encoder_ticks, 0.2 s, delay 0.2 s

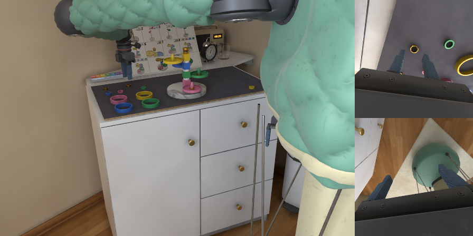R joints 34 42 -79 119 -130 82 -72, 441 -82 656, -14 10 -98, -56 -83 0, 110. L joints 78 53 -93 72 87 -75 -43, 894 528 861, 0 0 -100, -88 -47 0, 41. Torso joints 730. Camera -634 472 1329, 90 -11 -42, -13 -99 -3
2436,2525,1146,3404,570,2978,1232,110,2933,2649,986,2863,3035,1199,1562,41,730

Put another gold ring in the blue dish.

2436,2525,1146,3404,570,2979,1233,110,2910,2638,985,2845,3030,1222,1557,41,730
